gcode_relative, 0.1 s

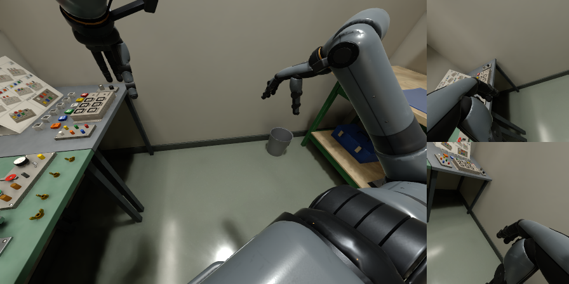R 371 -463 280, 0 0 -100, 100 0 0, 96, tips 17 -13 122, 29 106 123, 6 107 125, -18 107 121. L 543 -64 373, 0 0 -100, -100 0 0, 96, tips 17 13 122, 29 -106 123, 6 -107 125, -18 -107 121. Base. Head -33 45. Camera 118 -45 536, 60 -38 -71, -54 -84 0

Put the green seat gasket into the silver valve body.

T2 G91 G1 X0.0 Y0.5 Z0.2
M100 (base) 3.3 0.0 0.9
